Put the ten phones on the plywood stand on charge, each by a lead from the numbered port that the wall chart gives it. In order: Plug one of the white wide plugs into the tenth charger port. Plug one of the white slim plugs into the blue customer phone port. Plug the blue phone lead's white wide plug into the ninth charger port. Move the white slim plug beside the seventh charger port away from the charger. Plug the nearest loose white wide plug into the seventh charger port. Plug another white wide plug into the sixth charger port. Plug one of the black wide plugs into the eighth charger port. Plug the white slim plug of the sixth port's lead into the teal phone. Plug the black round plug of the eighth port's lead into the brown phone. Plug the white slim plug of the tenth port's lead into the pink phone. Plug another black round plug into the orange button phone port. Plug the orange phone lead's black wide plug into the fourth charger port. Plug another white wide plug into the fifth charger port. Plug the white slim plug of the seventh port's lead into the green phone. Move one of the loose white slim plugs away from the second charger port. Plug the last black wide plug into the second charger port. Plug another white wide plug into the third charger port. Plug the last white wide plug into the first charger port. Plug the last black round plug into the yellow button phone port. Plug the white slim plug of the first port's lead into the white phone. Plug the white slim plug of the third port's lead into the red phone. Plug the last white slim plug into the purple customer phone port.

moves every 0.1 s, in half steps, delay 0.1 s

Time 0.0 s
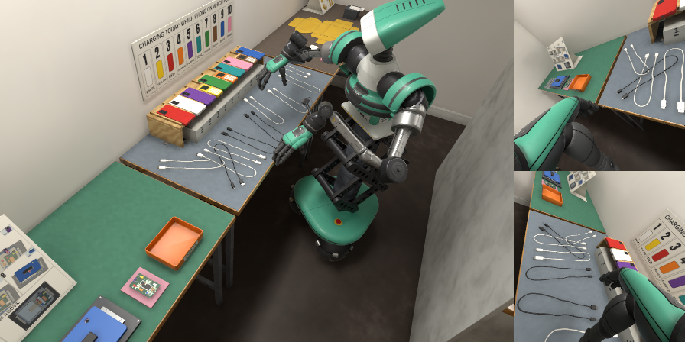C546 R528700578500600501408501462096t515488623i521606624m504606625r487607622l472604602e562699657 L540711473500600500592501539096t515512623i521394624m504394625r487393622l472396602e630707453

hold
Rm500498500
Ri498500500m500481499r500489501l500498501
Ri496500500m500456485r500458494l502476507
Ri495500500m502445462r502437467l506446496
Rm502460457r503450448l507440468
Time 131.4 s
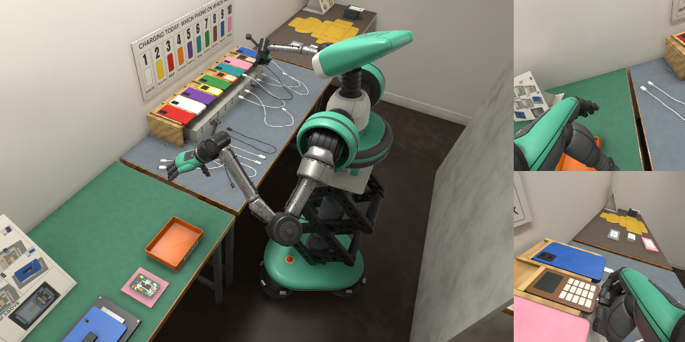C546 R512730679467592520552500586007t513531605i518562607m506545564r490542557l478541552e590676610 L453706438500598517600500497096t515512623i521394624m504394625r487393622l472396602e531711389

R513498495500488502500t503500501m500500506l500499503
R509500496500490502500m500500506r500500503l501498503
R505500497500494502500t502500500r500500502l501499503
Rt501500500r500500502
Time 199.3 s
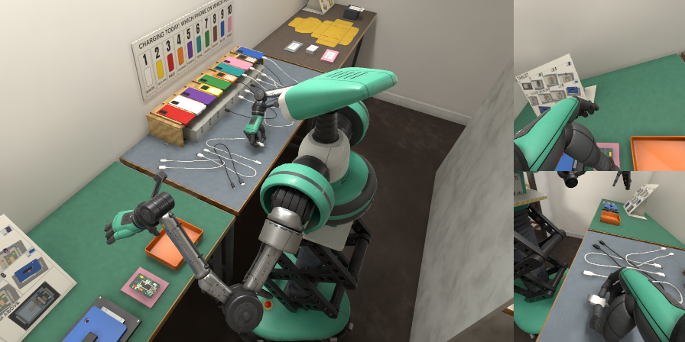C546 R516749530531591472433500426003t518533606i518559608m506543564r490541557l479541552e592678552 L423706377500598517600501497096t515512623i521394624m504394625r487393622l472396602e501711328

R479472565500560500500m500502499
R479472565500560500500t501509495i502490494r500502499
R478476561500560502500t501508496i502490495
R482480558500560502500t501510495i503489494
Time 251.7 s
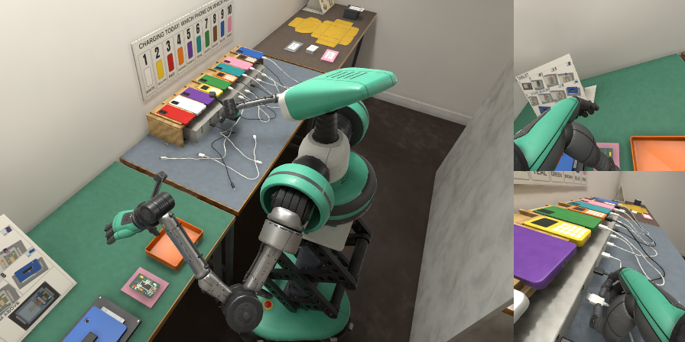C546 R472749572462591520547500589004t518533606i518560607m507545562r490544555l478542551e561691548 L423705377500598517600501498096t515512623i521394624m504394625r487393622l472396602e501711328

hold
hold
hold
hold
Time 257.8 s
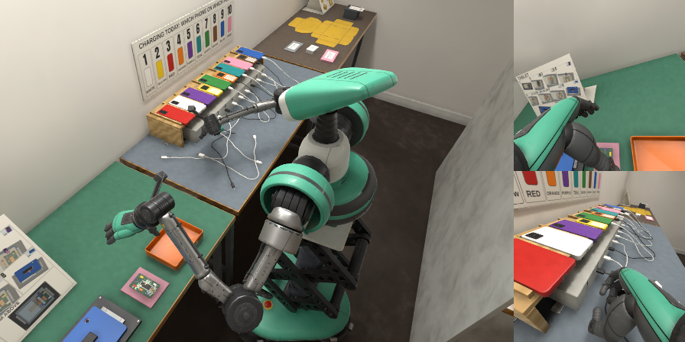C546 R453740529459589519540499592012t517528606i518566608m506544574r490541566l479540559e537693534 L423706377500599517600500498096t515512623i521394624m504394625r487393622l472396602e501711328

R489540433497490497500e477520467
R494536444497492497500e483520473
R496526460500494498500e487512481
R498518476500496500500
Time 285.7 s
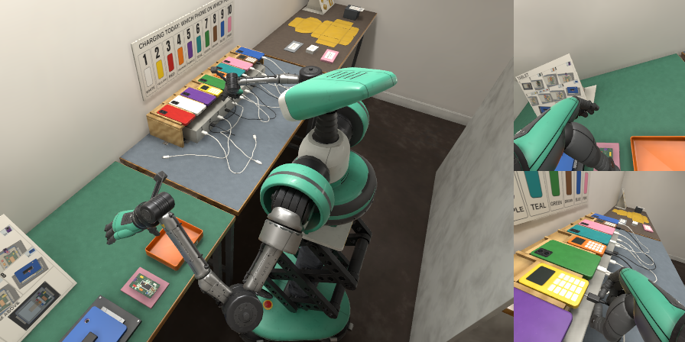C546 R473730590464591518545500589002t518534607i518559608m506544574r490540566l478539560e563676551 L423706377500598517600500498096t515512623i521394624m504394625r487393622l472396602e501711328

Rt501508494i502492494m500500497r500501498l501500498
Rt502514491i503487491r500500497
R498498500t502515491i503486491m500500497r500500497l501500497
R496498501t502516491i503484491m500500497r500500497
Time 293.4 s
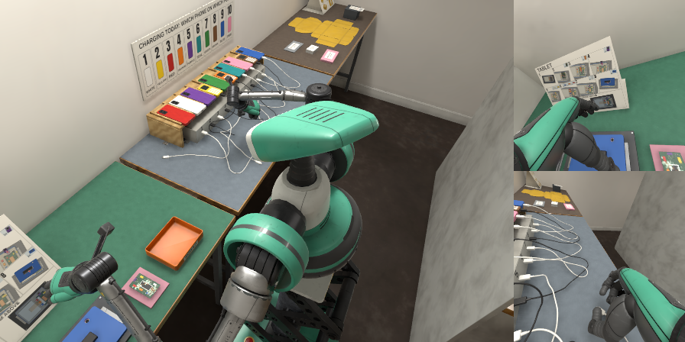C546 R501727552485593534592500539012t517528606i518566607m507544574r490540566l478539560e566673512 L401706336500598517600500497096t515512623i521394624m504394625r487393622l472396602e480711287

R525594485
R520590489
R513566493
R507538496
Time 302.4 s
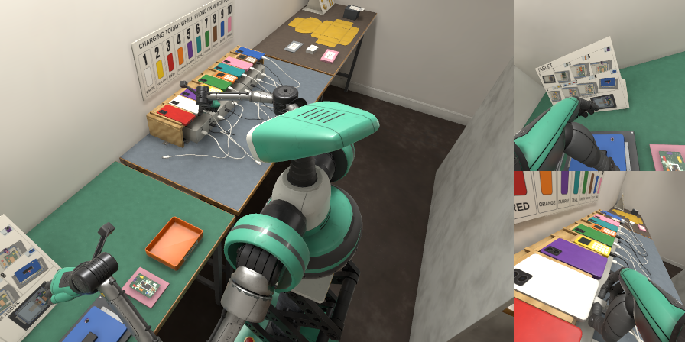C546 R451728556473595517546497589002t520534607i518557607m507545562r490543556l478542551e535674507 L402705336500598517600501497096t515512623i521394624m504394625r487393622l472396602e479711287

R493500504501490504500
hold
R490500502
hold
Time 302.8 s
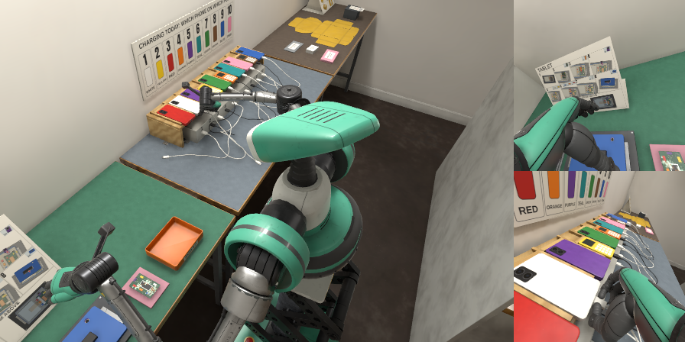C546 R450728556470594517540497592002t520534607i518557607m507545562r490543556l478542551e538675508 L402705336500598517600501497096t515512623i521394624m504394625r487393622l472396602e479711287

hold
R494500501t501513494i502488493
R498500500t501505498i501496498
R500500500t500499500i499500500
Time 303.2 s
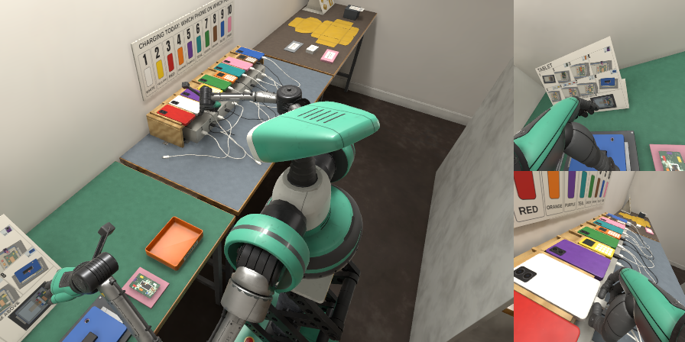C546 R451728557470594517540497591002t520534606i520557608m507545562r490543556l478542551e538675508 L402705336500598517600501497096t515512623i521394624m504394625r487393622l472396602e479711287

R498498500t500498500i496501500
Rt500497501i498502500
R502496500t500497500i499503499
R503490497t500495500i499507499m500499502r500499501l500499501
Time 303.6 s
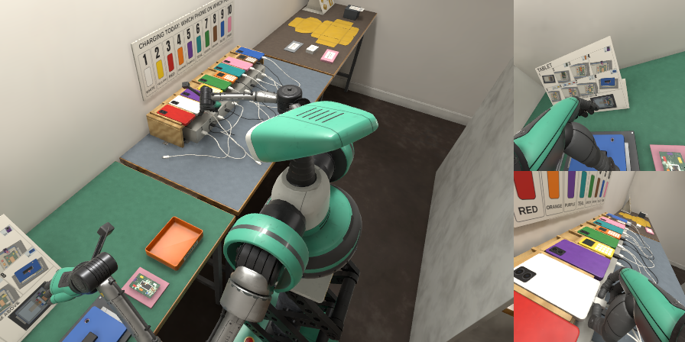C546 R451728557469594517540497592005t520532607i518559608m507545562r490543556l478542551e539675508 L401706336500598517600500498096t515512623i521394624m504394625r487393622l472396602e479711287

R507482494t498497500i499506500m500499506r500499502l500500503
R504476483500492502500m500498507r500498506l500499503
R497476470500482502500t498500500m500499507r500499504l501498506e522486507
R479482450501468504500m500500506r500499507e524488506
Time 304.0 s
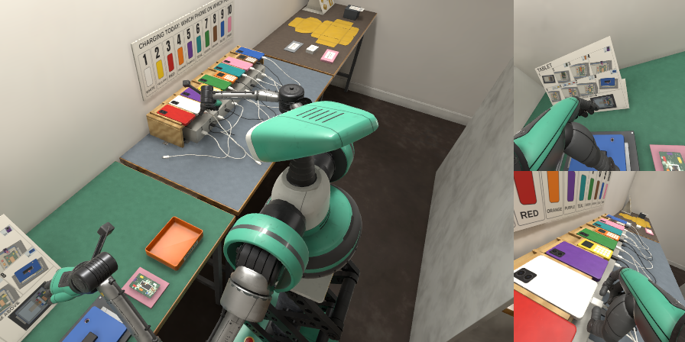C546 R451725555468594516538497592011t519528607i517565608m507543568r490542559l478541553e541673509 L401706336500598517600500497096t515512623i521394624m504394625r487393622l472396602e479711287

R460486430499458504500l500500503e517494504
R443490413497458505500r500499503l500500502e496498499
R429488406497462505500r500500502e476498494
R420490402499466504500r500500501e458498488
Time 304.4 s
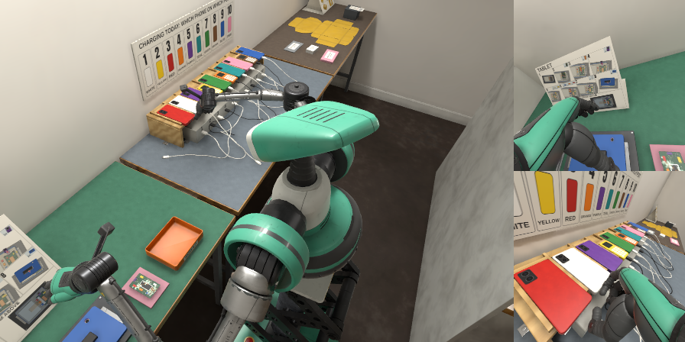C546 R443722540463593506512498599011t518528607i517566608m507543573r490540565l478540558e544672510 L401705336500598517600501497096t515512623i521394624m504394625r487393622l472396602e480711287

R418492403499470504500e449500484
R421494406497472505500m499500501e446500481
R429502415497474503500e450504480
R447518437499480502500e463510482
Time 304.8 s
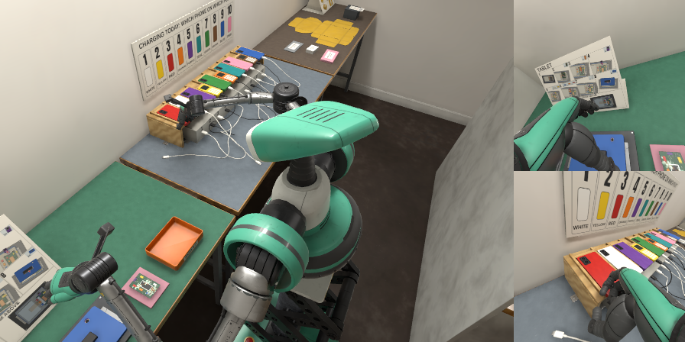C546 R426720519460591496489499599011t518528607i517566608m506543574r490540566l478539559e533672506 L401706336500598517600500497096t515512623i521394624m504394625r487393622l472396602e480711287

R467540459500488502500e472518486
R480556476500494502500e483522490
R488564484499496502500e487526491
R491566488499496502500e487528491
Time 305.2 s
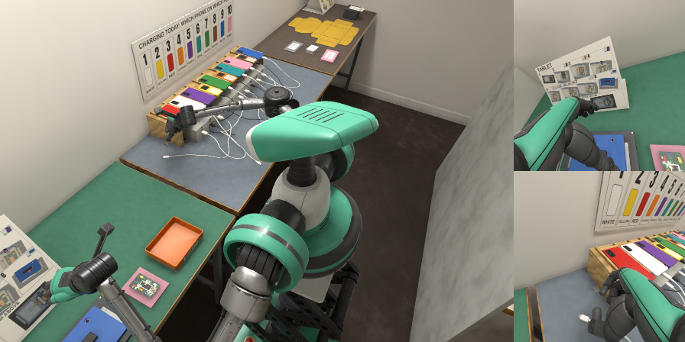C546 R417728509459591492478499598011t518528607i517566608m506543574r490540566l478539559e526675503 L401706336500598517600500497096t515512623i521394624m504394625r487393622l472396602e479711287

R491566488e487526489
R491566488500496500500
R489560488
R494550491
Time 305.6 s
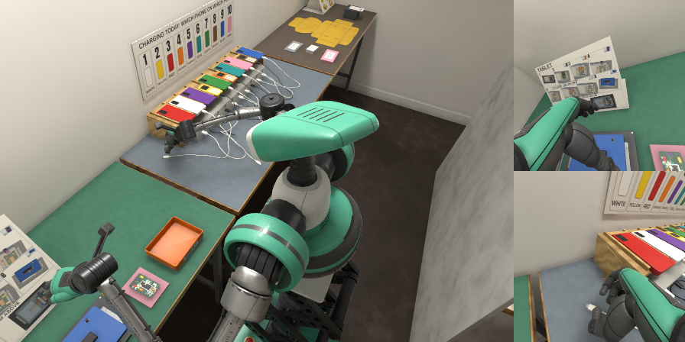C546 R415742506459591490475500597011t518528607i517566608m506543574r490540566l478539559e523681501 L401706336500598517600500497096t515512623i521394624m504394625r487393622l472396602e480711287

R497532495500498502500
R497514497
R500504498500500500500
hold
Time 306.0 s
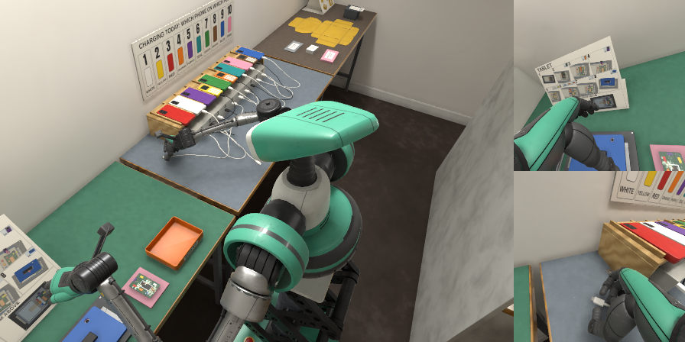C546 R413750505459591489474500597011t518528607i517566608m506543574r490540566l478539559e521685499 L401706336500598517600500497096t515512623i521394624m504394625r487393622l472396602e480711287

hold
R501504504t500501500
R502508508t500503499i500497499m500500499r500500499
R501514512t500501500i500499500m500501500r500499500
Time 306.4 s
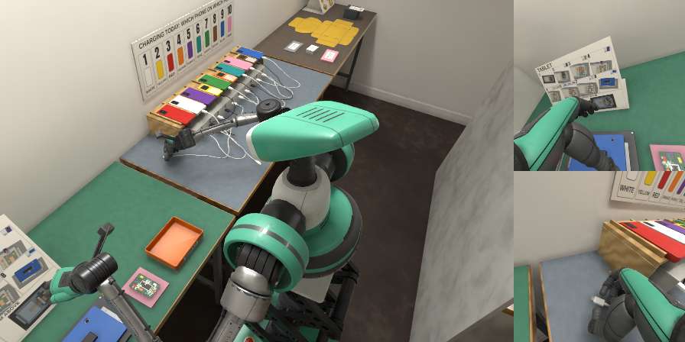C546 R413750505459591489474500597011t518528607i517566608m506543574r490540566l478539559e521685499 L401706336500598517600501497096t515512623i521394624m504394625r487393622l472396602e480711287

R502518516500502500500t500502499i500498499r500500499
R501522514t500499500i500500501m500500501r500500501
R502522510t500499500
R501520506t500499500
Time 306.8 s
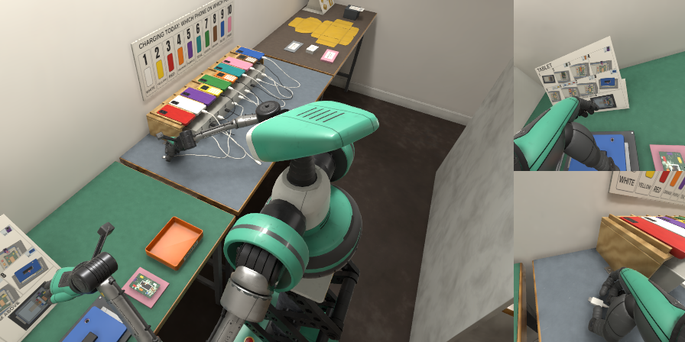C546 R414755508459591490475500597009t518530606i518565608m506543574r490540566l478539559e521687498 L401706336500598517600501497096t515512623i521394624m504394625r487393622l472396602e480711287

R500516502
R500512500i500500499
R500508500
hold
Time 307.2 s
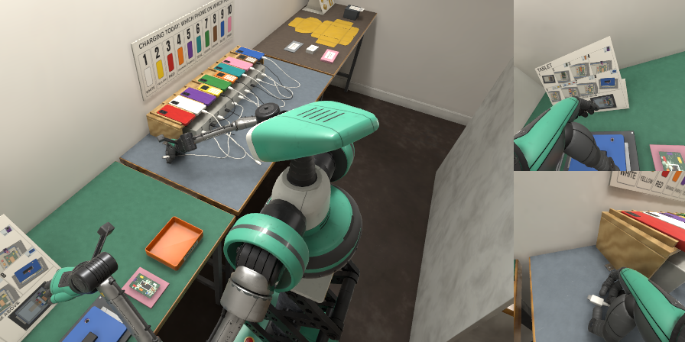C546 R414758509459591490475500597010t518529606i518565608m506543574r490540566l478539559e521688497 L401705336500598517600501497096t515512623i521394624m504394625r487393622l472396602e480711287

Rt500500501
hold
Ri500499501
Rt500502501i500498501
R500500498t499505500i500495500e496492501
R500498498
R500498498500502500500i501495500
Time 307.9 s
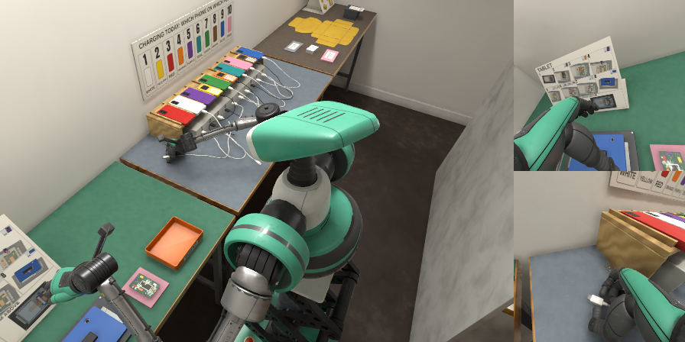C546 R414758509459591490475500597007t518531606i518563608m506543574r490540566l478539559e520688498 L401706336500598517600501497096t515512623i521394624m504394625r487393622l472396602e480711287

R500500500t500502500i501495500
R502502500t501500500i500497500
R502504500t501503498i501495497m500500499r500500498
R500508500t501510494i502489493m500500497r500500497l501500497
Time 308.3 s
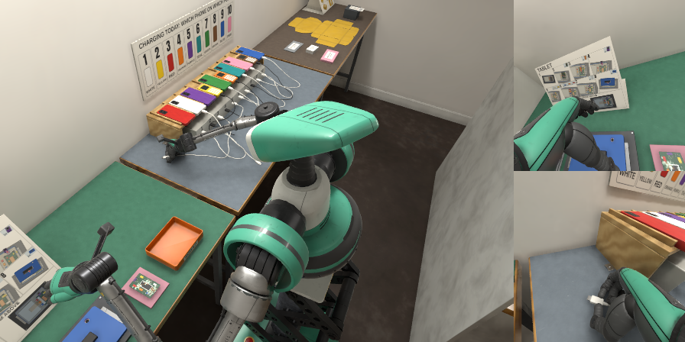C546 R414758508459591490476500597002t517534606i518559608m506543574r490540566l478539559e520688498 L401705336500598517600501497096t515512623i521394624m504394625r487393622l472396602e479711287

R500508500t502515491i503485490r500500497
R500498498m500500497r500500497
R501486498t501517492i503484491m500500497r500500497l501501498
R508470498500502500500m500500497r500500497l501501498
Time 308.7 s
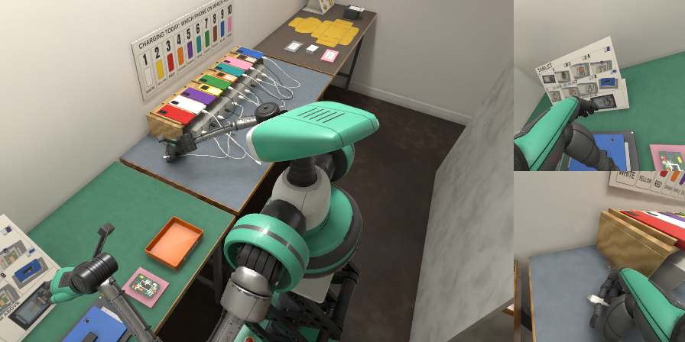C546 R414758508459591490476500597001t518534605i519558607m506543571r490540563l479539556e520688497 L401705336500598517600501497096t515512623i521394624m504394625r487393622l472396602e479711287

R519456495500506500500t501513494i502487493m500500497r500500497l500500498
R536444489500510500500t501508496i502491495m500500497r500500497l500500498
R548434486500514500500t501507496m500500497l500500498e535468526
R556430484500518500500t501509495i500489493m500500497r500501498l500501498e535466524
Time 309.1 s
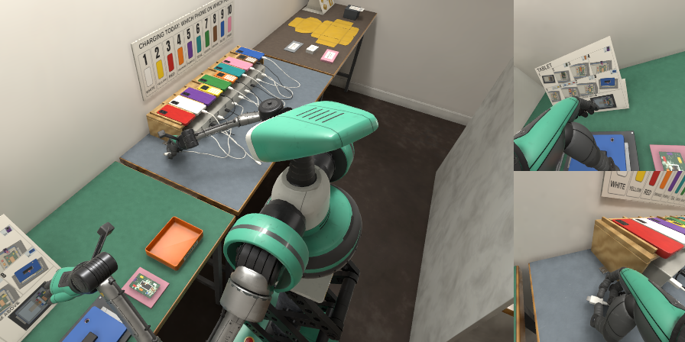C546 R418750507458591492480500598001t518535606i521558608m506543567r490540559l479540554e524684501 L401706336500598517600500497096t515512623i521394624m504394625r487393622l472396602e479711287

R558430484498520499500t501511494i501488492m500500497l500501498e532466521
R557434490498522499500t502513493i502486492m500501498r500501499
R557440504500524500500t502515491i503485490r499501499l500501499
R555456538500532500500t503517490i504484489m500502499
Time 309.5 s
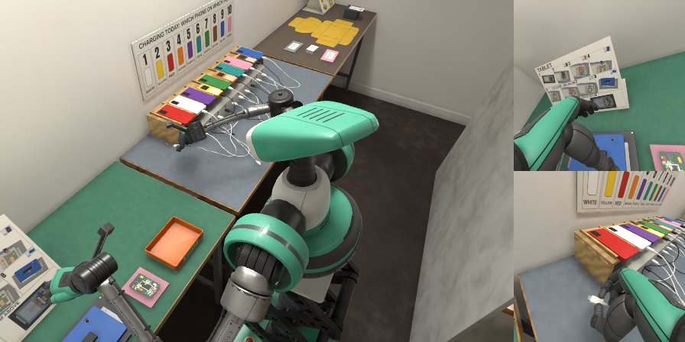C546 R428737504457590497492500600001t517534606i518558608m506543564r490541557l479541552e532677506 L401706336500598517600500497096t515512623i521394624m504394625r487393622l472396602e480711287

R555470571500540498500r500501499
R552482592500546498500t502517490r500502499
R549488599500548500500e518492506
R535496590500542500500e502492501
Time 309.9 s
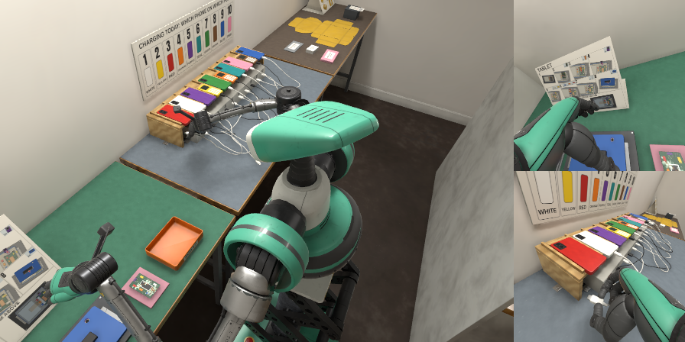C546 R442728517458590510522500597002t518534606i518558608m506545563r490542556l478542551e538676508 L401705336500598517600501497096t515512623i521394624m504394625r487393622l472396602e479711287

R516502572500532500500t501515492i503485490
R501508545500520498500t502516491i504484489
R492508525t501512494i502488493
Rt501507496i501492495m500500499r500501499
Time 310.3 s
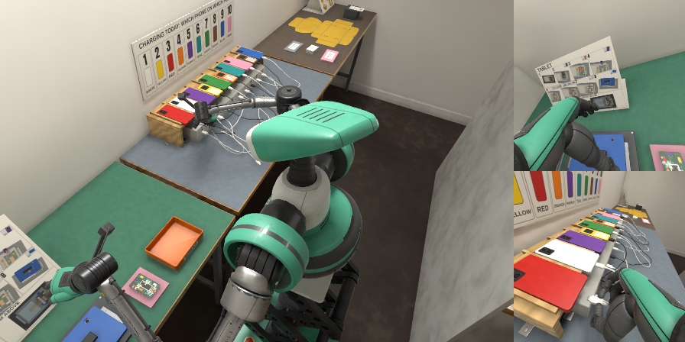C546 R446728533462591519545500589002t517534606i519558608m506545563r490543556l478542551e537675508 L401706336500598517600501497096t515512623i521394624m504394625r487393622l472396602e479711287

R499502502r500500499
hold
R500500500500502500500t501507497m500500501
hold
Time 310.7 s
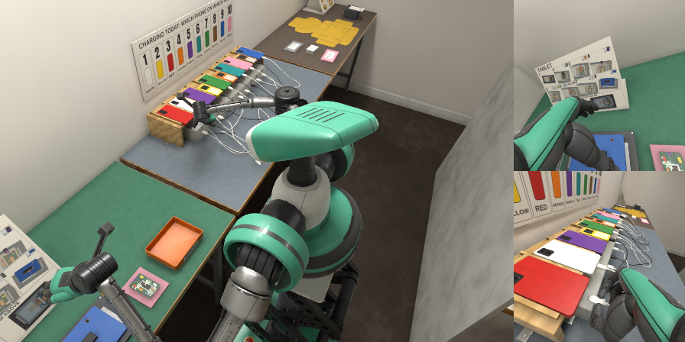C546 R446729535462591519546500589002t518534606i518558608m506545562r490543555l478542551e536676508 L401705336500598517600501497096t515512623i521394624m504394625r487393622l472396602e479711287

hold
R498496500502498500500
R494496501504498499500
R490498502
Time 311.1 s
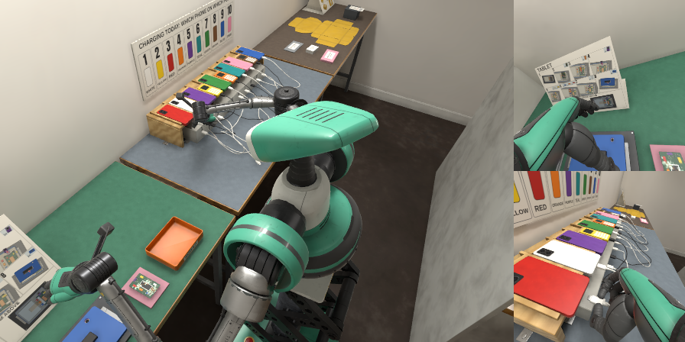C546 R445729535463591520546500589002t518534606i518558608m506546563r490543555l478542551e536676507 L401706336500598517600500497096t515512623i521394624m504394625r487393622l472396602e479711287

R491500504
R493500504
R494498501
R495498503
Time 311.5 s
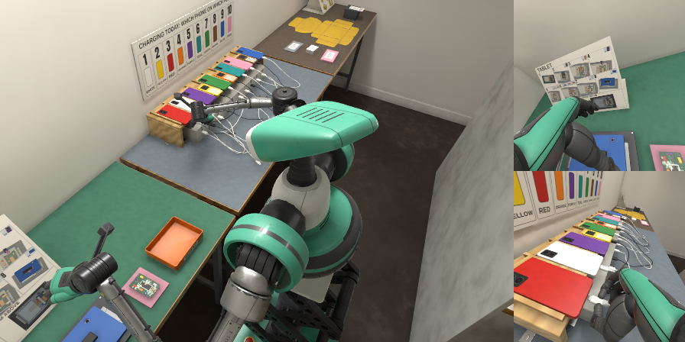C546 R444728535463591521546498589002t518534606i518558608m506546563r490543555l478542551e534676507 L401706336500598517600500497096t515512623i521394624m504394625r487393622l472396602e479711287

R495500503t501508496i502491495
R494500501500502500500t501510495i502490494
R492500502500504500500t501512494i502488493
R490500502500506500500t502513493i503487491
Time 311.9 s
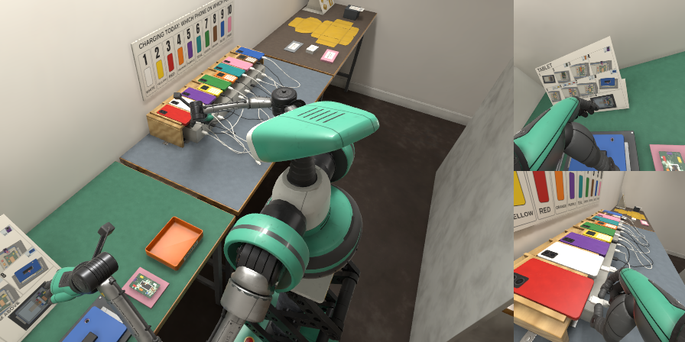C546 R443728536463591521546498589002t517534606i518558608m506546563r490543555l478542551e533676506 L402705336500598517600501497096t515512623i521394624m504394625r487393622l472396602e479711287

R488500503500508500500t503515492i504485490
Rt504516491i504483489
hold
hold
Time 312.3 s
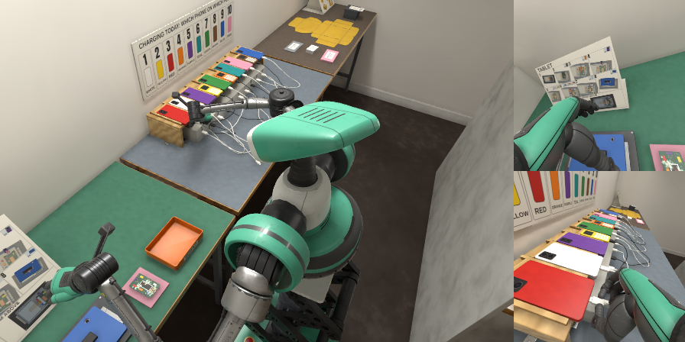C546 R443728536464591523551498586002t516534606i518558608m506546563r490543555l478542551e531676505 L402705336500598517600501497096t515512623i521394624m504394625r487393622l472396602e479711287

R490496502496502491500
R488496503492502485500
R488500503500502500500
R488504503508502515500
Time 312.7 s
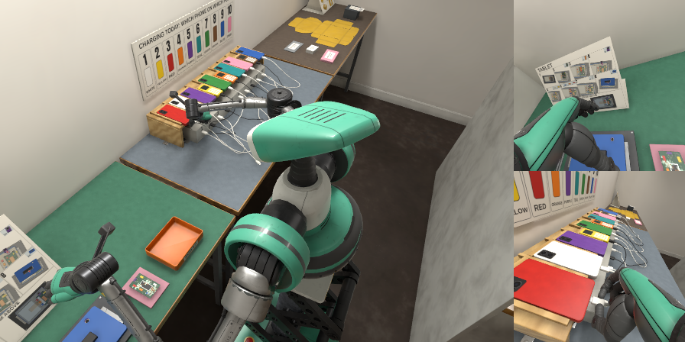C546 R442728536470593520551498586002t516535606i518558608m506546563r490543555l478542551e528676504 L402705336500598517600501497096t515512623i521394624m504394625r487393622l472396602e479711287

R488500503500502500500
R489496505491500480500
R488498503496500491500e481490490
R488502501505500513500
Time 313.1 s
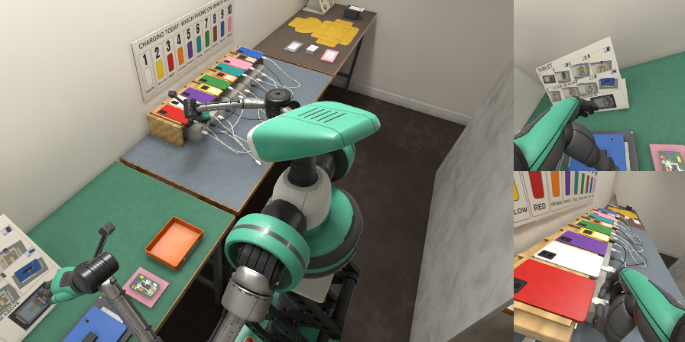C546 R442728537472594520552498585002t515535606i518558608m506546563r490543555l478542551e526676503 L402705336500598517600501497096t515512623i521394624m504394625r487393622l472396602e479711287

R490500502502500508500
R490498502495498489500
R490498502495498487500
hold
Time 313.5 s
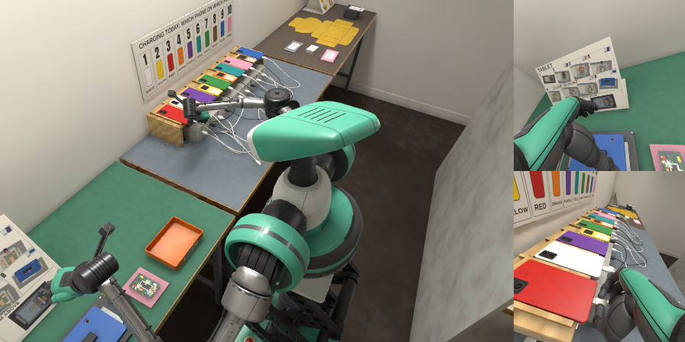C546 R441728537471594520552498585002t515535606i518558608m506546563r490543555l478542551e525675503 L402705336500598517600501497096t515512623i521394624m504394625r487393622l472396602e479711287

hold
hold
R488498503496502493500
R488498503495504487500
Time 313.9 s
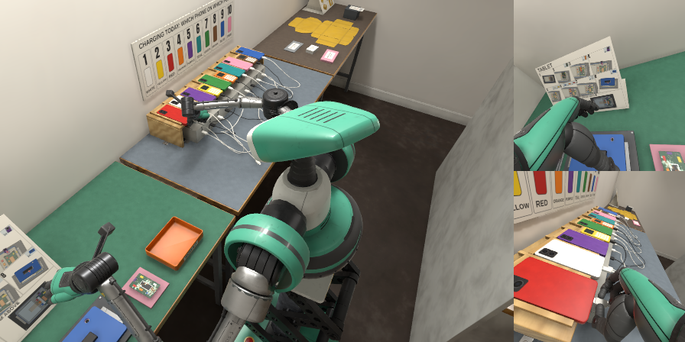C546 R441728537473594519552497585002t515535606i518558608m506546563r490543555l478542551e525675502 L402705336500598517600501497096t515512623i521394624m504394625r487393622l472396602e479711287

R488500503503504503500
R490502500509504520500
R490500502501502504500
R491498504491500480500
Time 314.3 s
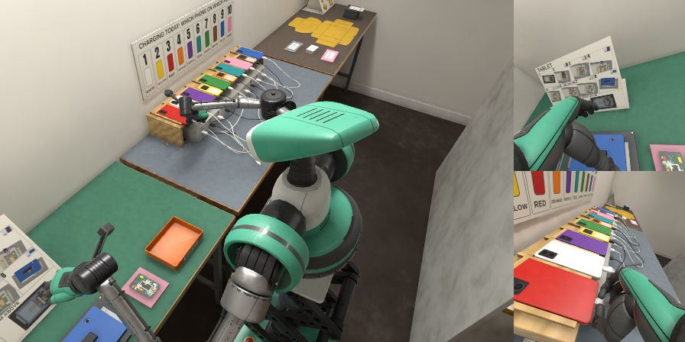C546 R440728537472594521555497583002t515535606i518558608m506546563r490543555l478542551e524676502 L401705336500598517600501497096t515512623i521394624m504394625r487393622l472396602e479711287

R490498502496500493500t506516492i504483488
R492502500506500515500e515496511
R494500501504500507500
R493498504496500491500
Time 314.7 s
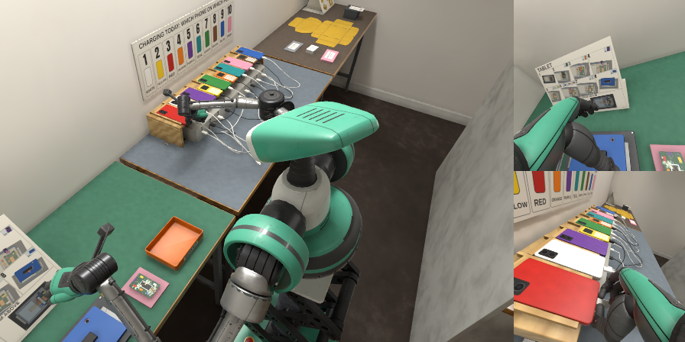C546 R440728537476595519555497583002t515535606i518558608m506546563r490543555l478542551e522675501 L401706336500598517600501497096t515512623i521394624m504394625r487393622l472396602e479711287

R490500502495500489500
hold
hold
hold
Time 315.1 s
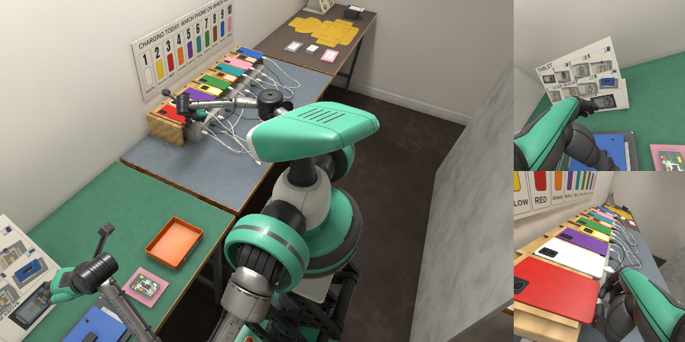C546 R440728537479596518555496583002t515535606i518558608m506546563r490543555l478542551e520675500 L402705336500598517600501497096t515512623i521394624m504394625r487393622l472396602e479711287

R496500501t503508496i502491494
R498500500t500501500i500499500
R500500500t500499500i500501500
R502498500t500498500i500502500
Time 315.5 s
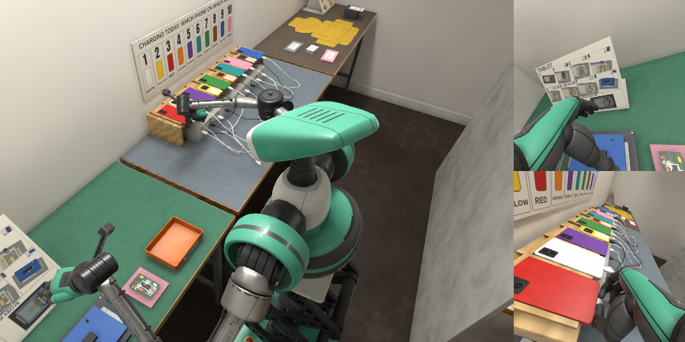C546 R440728537478596518555496583002t515535606i518558608m506546563r490543555l478542551e520675500 L402705336500598517600501497096t515512623i521394624m504394625r487393622l472396602e479711287

Rt501497500i500502500
R502496500t500496501i499503500
R505490497t501494500i499506499m500499504r500498504l500499503
R509482496t501495500m500498507r500499503
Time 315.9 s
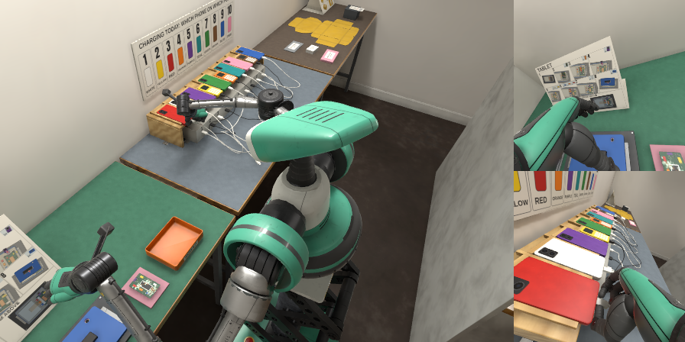C546 R440728537478596518555496583007t515531606i518561609m506546563r490543555l478542551e521675500 L401706336500598517600500497096t515512623i521394624m504394625r487393622l472396602e479711287

R517478494500492500500t502498500m500498507r500498507l501498506
R526478489500480500500t501501501m500500506r500499504l500499503
R538484486500464502500m500500504l500500503
R548492484500450502500m500500503r500500502l500500502
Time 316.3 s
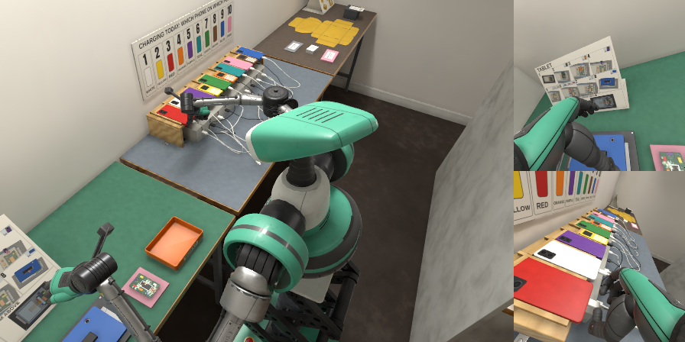C546 R443724535477596517549496587012t517527606i517566608m506543571r490541562l478540556e527673504 L401706336500598517600500497096t515512623i521394624m504394625r487393622l472396602e479711287

R553498481499444502500m500500502
R552498479499442504500r500500502e613492525
R550498479499440504500r500500502l501500501
R551498481499440502500i500499500r500500502
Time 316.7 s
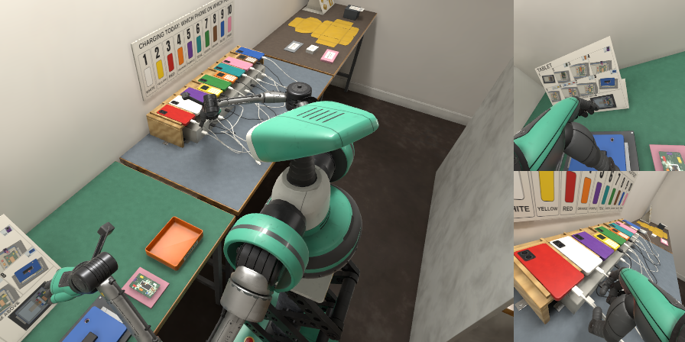C546 R453723531470595507512496599011t517528607i517566608m506543574r490541564l478540558e550672511 L401705336500598517600500497096t515512623i521394624m504394625r487393622l472396602e479711287

R551496481499442502500
R551498481497442503500l500499501
R551504483497440503500
R551510483497440503500
